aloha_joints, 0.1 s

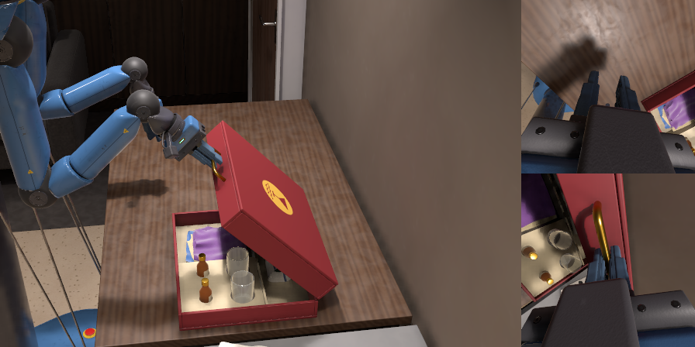R joints -3 -4 137 -2 -88 -88, 508 -202 347, 71 0 -70, 70 0 71, 9. L joints 3 -17 130 0 -102 45, 362 230 192, 20 1 -98, 73 -66 14, 26. Torso joints 812. Base. Camera 404 -1573 1172, 13 84 -53, 99 -15 1
[0.052, -0.292, 2.273, 0.000, -1.775, 0.793, 0.27, -0.052, -0.063, 2.394, -0.040, -1.541, -1.533, 0.09, 0.812, 0.000, 0.000, 0.000]

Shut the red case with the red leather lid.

[0.052, -0.293, 2.273, 0.000, -1.775, 0.792, 0.27, -0.059, -0.190, 2.421, -0.047, -1.427, -1.523, 0.07, 0.812, 0.000, 0.000, 0.000]
